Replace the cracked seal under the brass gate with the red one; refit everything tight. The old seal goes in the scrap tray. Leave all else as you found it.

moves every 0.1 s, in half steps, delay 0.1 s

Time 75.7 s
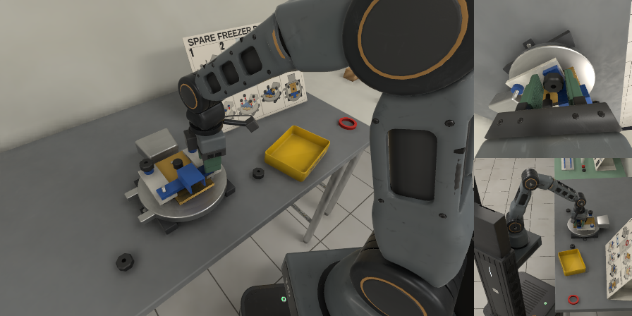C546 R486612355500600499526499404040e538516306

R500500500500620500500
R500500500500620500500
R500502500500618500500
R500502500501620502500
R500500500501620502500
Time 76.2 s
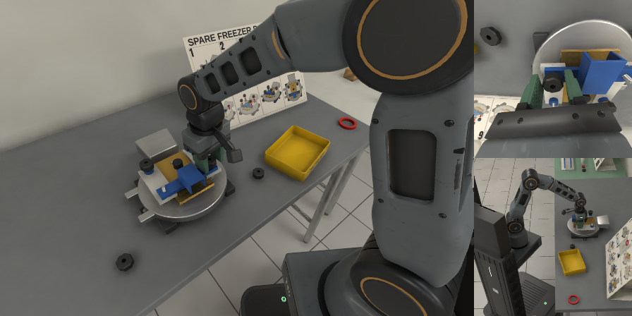C546 R486612354501600500425500434040e538516306

R500500500498620501500
R500500500498620501500
R500500500500618500500
R502500499500620500500
R500500500500620500500
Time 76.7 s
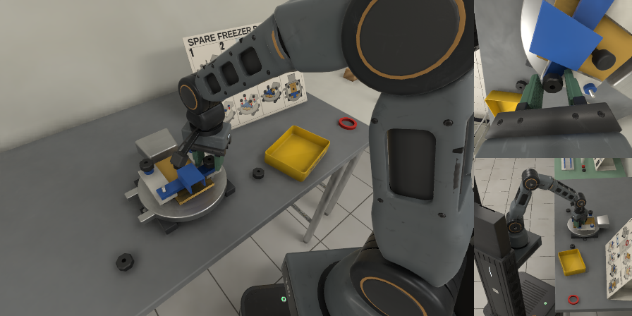C546 R486613355501600500407501538040e538516306

R500500500501614502500
R499500498501596502500
R500500500500574500461
R500500500500540500500
R500500500500514500500
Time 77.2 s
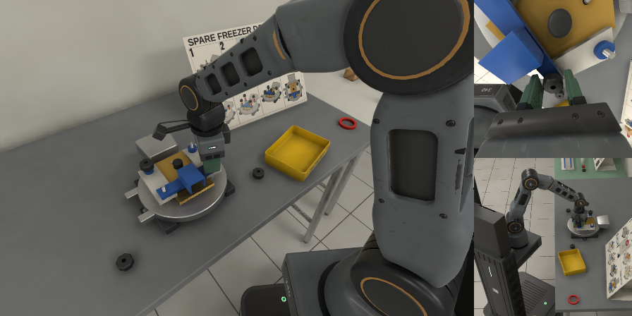C546 R486613354500600500477500597040e538516306

R500500500
hold
hold
R500500500500492500500
R500500500500450500500
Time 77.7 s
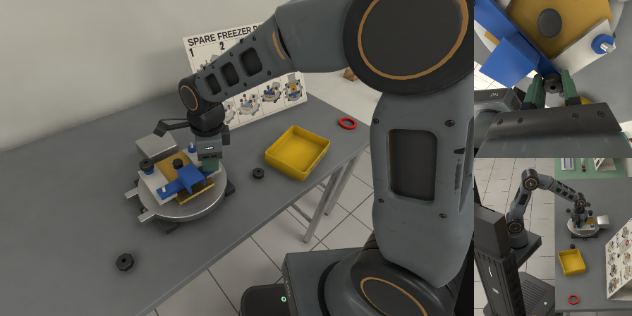C546 R486613354500600500483500599031e538516306

R500498500500404500500
R500498500500384500500
R500496500500382500500
R500496500502380499500
R500494500502380499500
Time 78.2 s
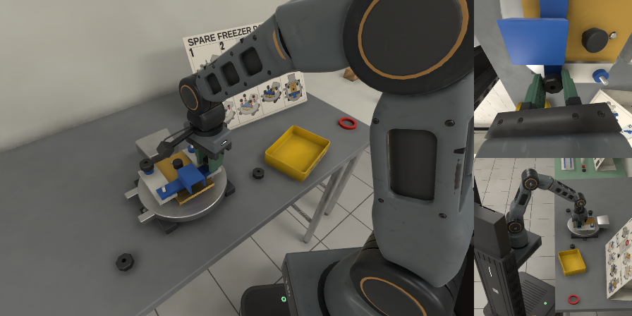C546 R486613354500600500417500556031e538516306

R500494500502378499500
R500494500502378499500
R500494500502380499500
R500494500502382499500
R500494500502380499500
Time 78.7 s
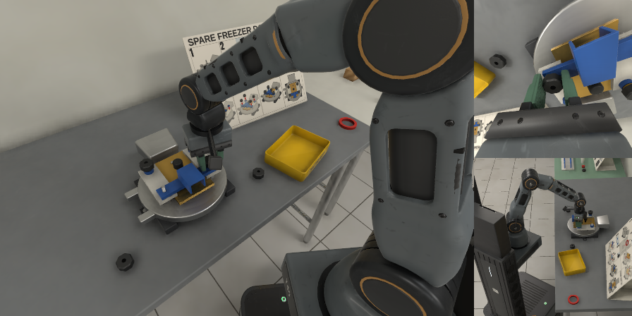C546 R486613354500600500409500459031e538516305

R500494500502378499500
R500494500502378499500
R500494500502380499500
R500494500502380499500
R500494500502380499500
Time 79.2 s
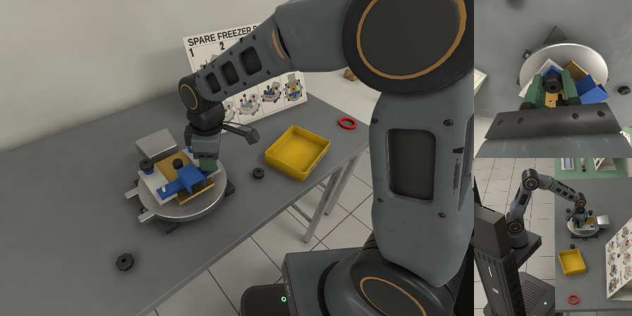C546 R486613354500600499509499400031e538516306

R501494502503380501500
R501494502503378501500
R501494502503378501500
R500494500503380501500
R500496500502382499500
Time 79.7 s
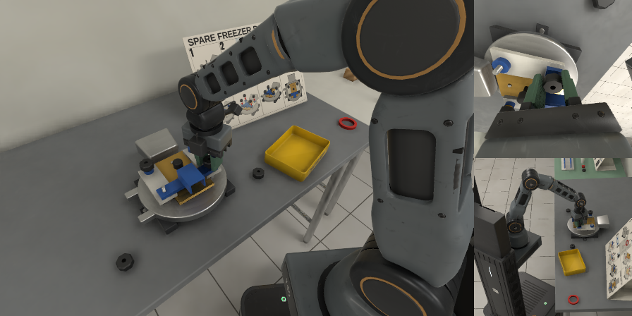C546 R486612354500600499594499465031e538516306

R500500500502388499500
R500502500500430500500
R500500500500474500500
hold
R500500500
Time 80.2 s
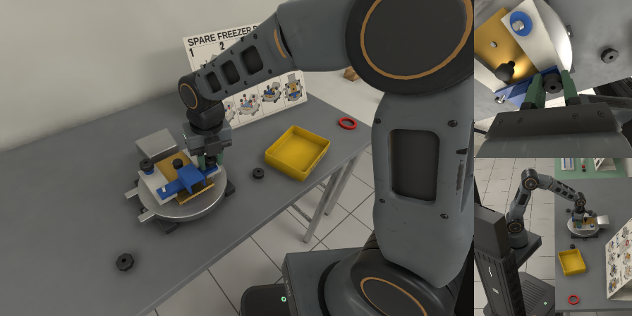C546 R486612354500600500592500539031e538516305

R500496500
R500474500
R504452499500508500500
R518446499500542500500
R537458499500580500500
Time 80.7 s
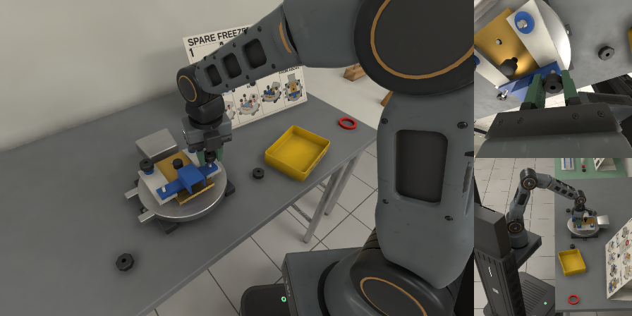C546 R486607354500600500593500537031e540515303

R554484500498602501500
R563510499498606501500
R566526498500608500500
R565534499500608500500
R561538500500608500500
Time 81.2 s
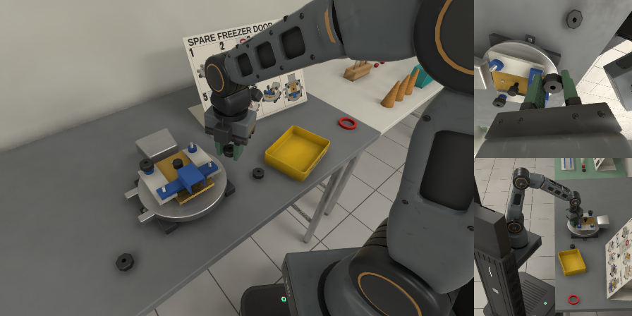C546 R500604354500600500587500452031e549512298

R556542499499606498500
R556546497499606498500
R552548499500606500500
R551552501500608500500
R544554501500606500500
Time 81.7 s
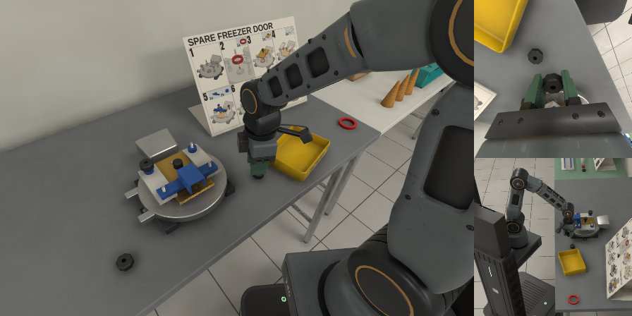C546 R516616354500600500505500400031e551512299

R537560499500608500500
R529560499500600500500
R516550499500570500500
R506536500500538500500
R500520500
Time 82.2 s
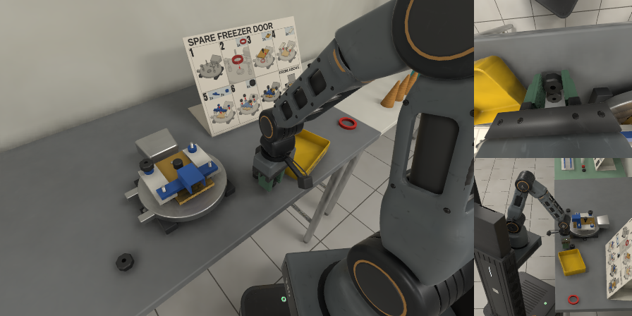C546 R525631354500600499426500433031e549514307

R500508500500504500500
hold
hold
R500500500500498500514
R500498500500498500510
hold
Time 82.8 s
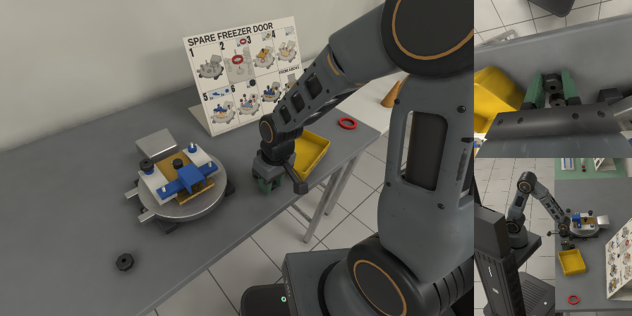C546 R525633354500600499422500438031e548515309

hold
hold
R500494500
R500472500500502500500
R496448499500508500500
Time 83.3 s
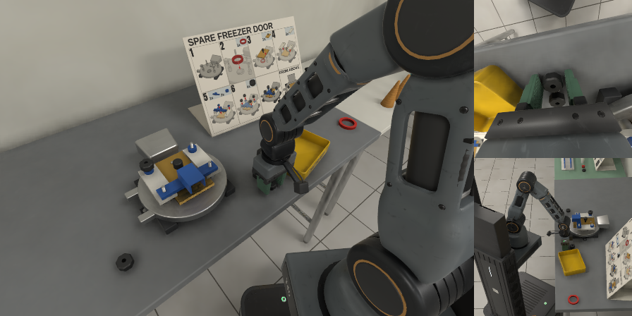C546 R525632354500600499422500438041e548515308

R477426499500530500500
R453418498500554500500
R430426498500566500500
R415442497500568500500
R403454499498570501500
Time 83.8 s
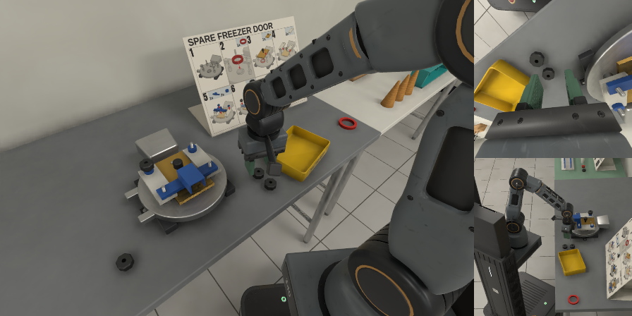C546 R516614354500600500405500468041e552512298

R399462498499570503500
R396468496501568502500
R394474497500568500500
R394480497498570501500
R393484498499570503500
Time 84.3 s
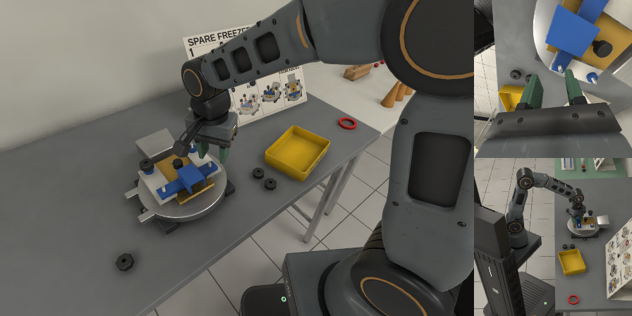C546 R486604353501600500407501538041e543514301

R393490498501568502500
R391496498501570502500
R391508498499570503500
R397518498499566503500
R422536499501554502500
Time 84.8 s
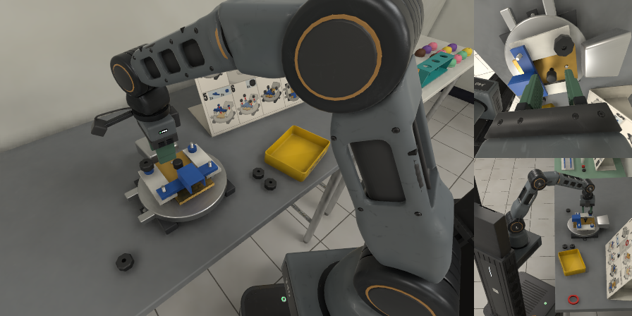C546 R457603352501600500449501586041e526522308

R453548498500542500500
R479546500501524502500
R492540500501508502460
R500522500
hold
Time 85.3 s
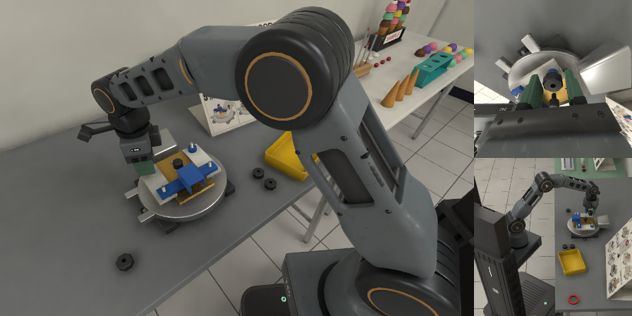C546 R448613352501600500473500596041e516530311

hold
R500500500
hold
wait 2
R500500500500450500500
R500498500500402500500
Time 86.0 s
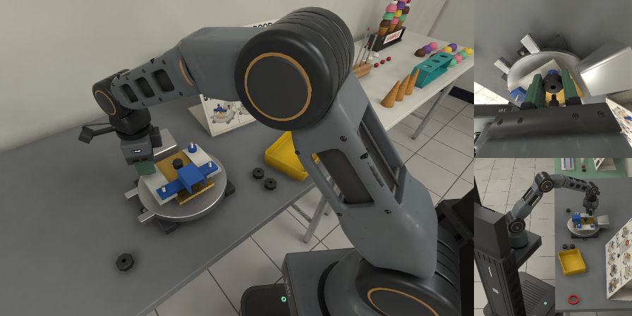C546 R448613352500600500473500596031e516530311

R500498500499384498500
R500496500502382499500
R500496500502382499500
R500494500502382499500
R500494500502380499500
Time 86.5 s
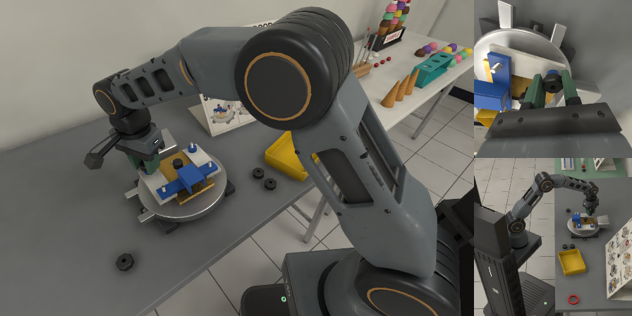C546 R448613352500600500404500528031e516530311

R500494500502382499500
R500494500502382499500
R500494500502382499500
R500494500502380499500
R500494500502382499500
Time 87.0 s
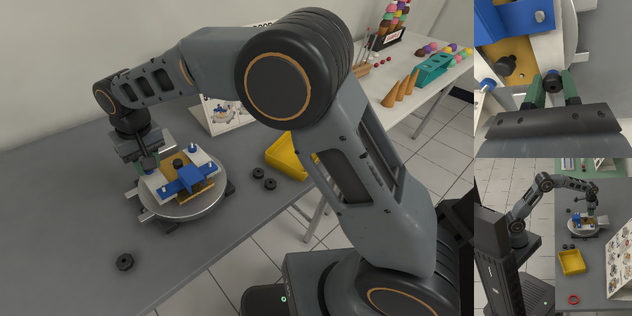C546 R448613352500600499432500427031e516530312

R500494500502382499500
R500494500502382499500
R500494500503382501500
R500494500503380501500
R500494500503382501500
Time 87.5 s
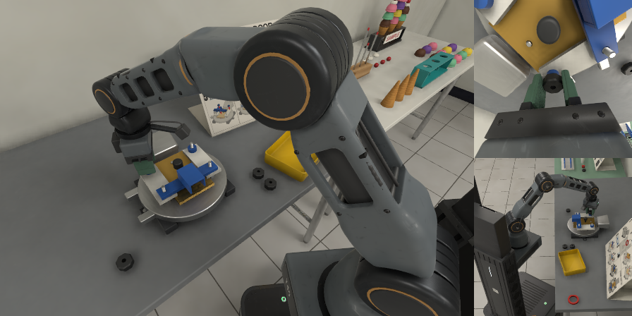C546 R448613352501600499535499406031e516530312

R500494500503382501500
R500494500503382501500
R500494500503382501500
R500494500503384501500
R500494500503392501500
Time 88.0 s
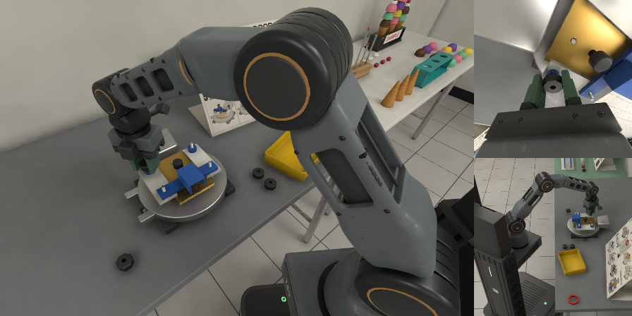C546 R448613352501600499599499490031e516530312

R500494500501432502500
R500494500501474502500
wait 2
R500494500500500500515
R500494500501500502509
hold
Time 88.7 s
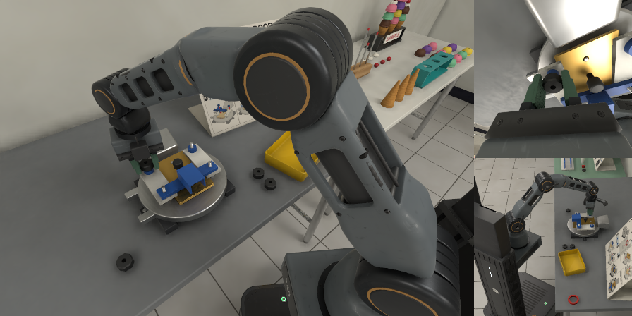C546 R448613352501600500591499541031e515530312

hold
hold
hold
R502502499499508498500
R502502499499550498500
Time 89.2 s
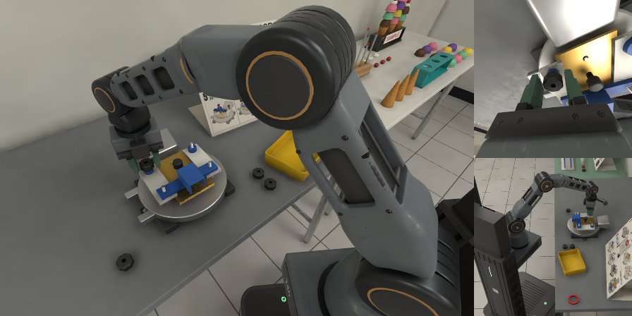C546 R448612352500600500591500541040e516530311

R500502500500594500500
R499502498500616500500
R500500500498618501500
R500500500498620501500
R500500500500620500500
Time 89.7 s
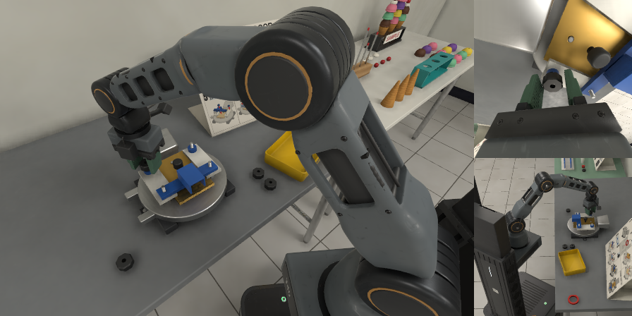C546 R448613352500600500593499463040e516530311

R500500500500618500500
R500500500500618500500
R500500500500618500500
R500500500500620500500
R500502500500620500500
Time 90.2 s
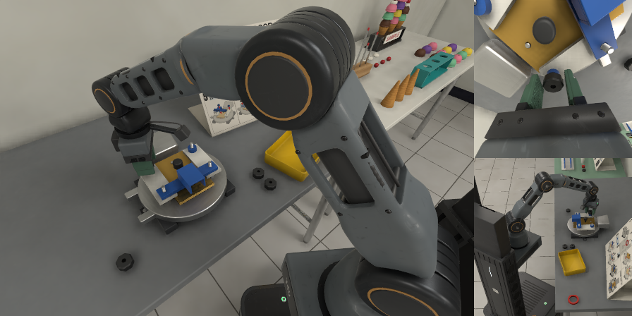C546 R448613352500600500507500400040e516530311

R500502500498620501500
R500500500498618501500
R500500500500618500500
R500500500500620500500
R500500500500618500500
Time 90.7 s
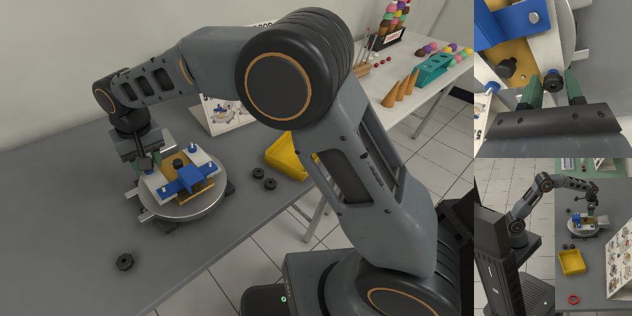C546 R448613352501600500413500450040e516530312

R500500500500618500500
R500500500500620500500
R500500500500620500500
R500500500501616502500
R500500500501596502500
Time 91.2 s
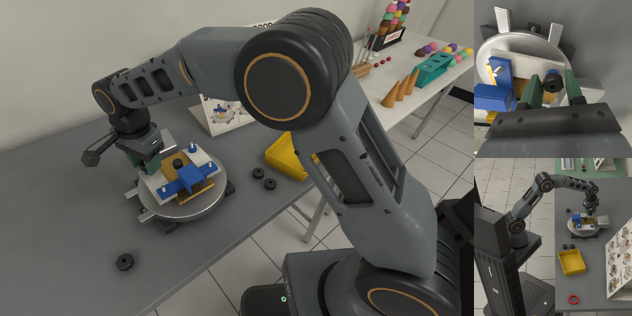C546 R448613352501600500412501547040e515530312

R500500500500572500461
R500502500500540500500
R500502500500514500500
hold
R500498500
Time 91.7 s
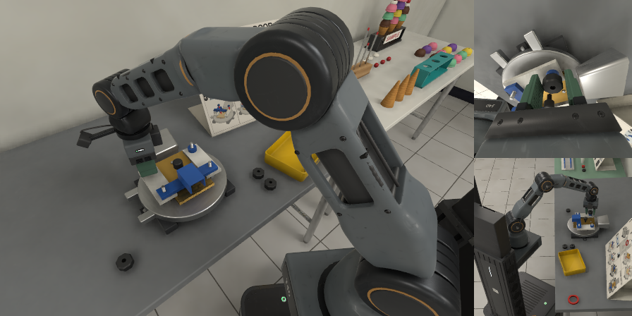C546 R448613352500600500459500591040e516530311

hold
R500498500500492500500
R500498500500450500500
R500496500500406500500
R500496500500386500500
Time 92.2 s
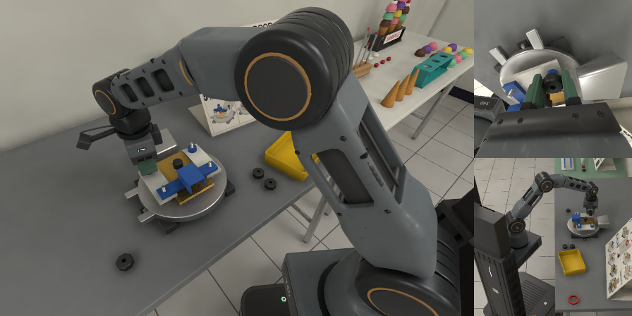C546 R448613352500600500446500584031e516530311

R500494500500384500500
R500494500500382500500
R500492500500382500500
R500492500502382499500
R500492500502382499500
